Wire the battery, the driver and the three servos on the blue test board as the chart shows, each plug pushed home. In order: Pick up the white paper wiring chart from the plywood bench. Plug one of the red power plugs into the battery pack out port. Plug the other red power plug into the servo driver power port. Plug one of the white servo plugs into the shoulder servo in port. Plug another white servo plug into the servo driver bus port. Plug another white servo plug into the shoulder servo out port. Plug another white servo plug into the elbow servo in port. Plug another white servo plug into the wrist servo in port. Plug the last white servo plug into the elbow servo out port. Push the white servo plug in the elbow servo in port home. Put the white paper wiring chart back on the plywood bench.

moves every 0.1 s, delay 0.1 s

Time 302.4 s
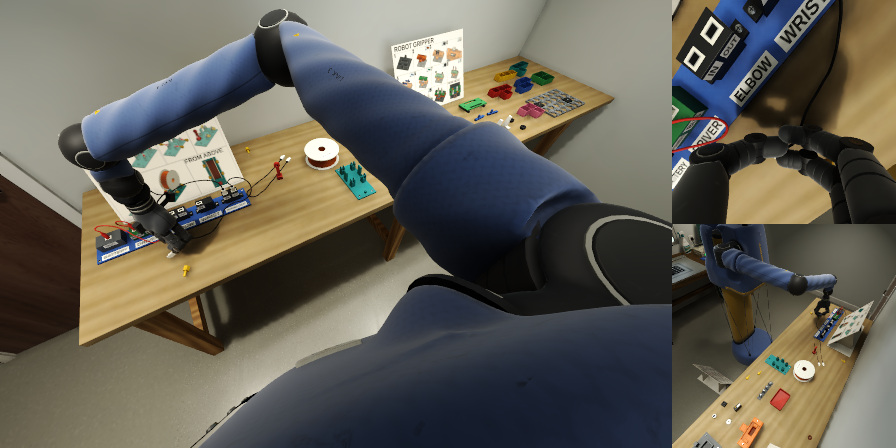C554 R376668349496600494592501461000t500493658i515503659m485502659e477549387

Re496493498
R499500498e495493498
hold
hold
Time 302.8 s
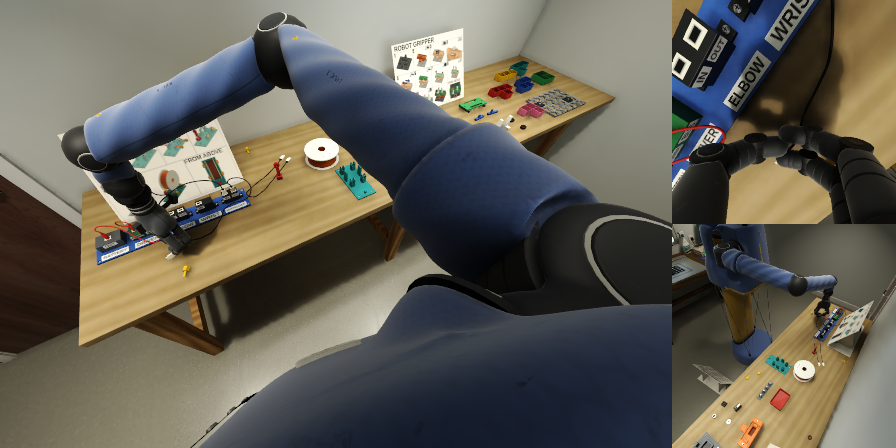C554 R376669348497600493590500457000t500493658i515503659m485502659e476549386

hold
hold
hold
hold
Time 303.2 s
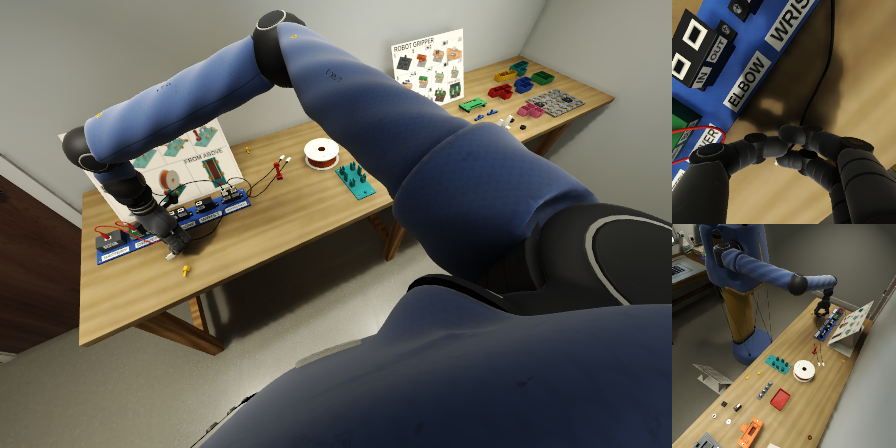C554 R376670348497600493590500457000t500493658i515503659m485502659e476549386

hold
hold
hold
hold
